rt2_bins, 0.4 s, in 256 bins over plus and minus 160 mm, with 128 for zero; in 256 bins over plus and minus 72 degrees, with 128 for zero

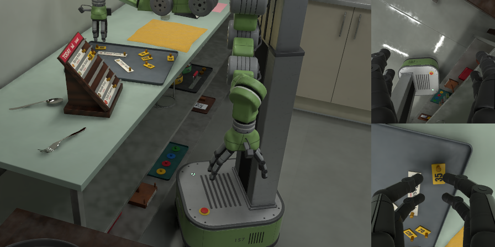R 539 -454 69, 1 1 -100, -15 -99 -1, 29, tips 19 -22 147, 18 23 147, -18 22 147, -18 -22 147. L 186 582 90, 0 0 -100, 100 -8 0, 126, tips 18 74 147, 18 -74 147, -18 -74 147, -18 74 147. Base. Camera 549 1551 927, -17 -81 -56, -98 18 4

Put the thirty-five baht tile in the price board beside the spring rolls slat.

0 127 120 123 129 129 132 197 128 128 128 128 128 128 128 128 128 128 128 128 128 128 128 128 128 128 0 128 128 128 128 128 128 128 128 128 128 128 128 128 128 128
